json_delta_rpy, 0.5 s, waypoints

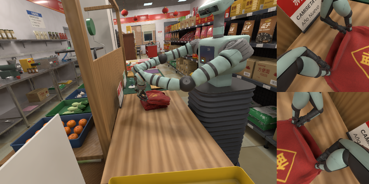R 556 -84 913, -54 -7 -84, 74 44 -51, 0, tips 12 30 105, 17 42 105, 3 42 105. L 541 35 911, -54 -7 -84, -81 31 50, 0, tips 13 -32 106, 19 -42 105, 2 -39 106. Base. Camera 595 925 1333, 0 -93 -37, -99 4 -10

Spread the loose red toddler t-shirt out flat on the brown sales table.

{"right": {"position": {"x": -6.1, "y": -1.7, "z": 14.0}, "rotation": {"roll": 0.0, "pitch": -0.9, "yaw": 0.0}, "thumb": {"thumb_x": 3.3, "thumb_y": 25.1, "thumb_z": -10.3}, "index": {"index_x": -0.7, "index_y": -14.4, "index_z": -6.9}, "middle": {"middle_x": 0.8, "middle_y": -7.2, "middle_z": -3.8}}, "left": {"position": {"x": -6.0, "y": 0.3, "z": 14.0}, "rotation": {"roll": 0.1, "pitch": -0.7, "yaw": 0.0}, "grip": 0.01, "thumb": {"thumb_x": 2.8, "thumb_y": -26.4, "thumb_z": -11.0}, "index": {"index_x": -3.2, "index_y": 14.5, "index_z": -6.6}, "middle": {"middle_x": 2.3, "middle_y": 7.4, "middle_z": -4.4}}, "base": {"forward": 0.0, "left": -0.1, "turn_left": 0.0}}
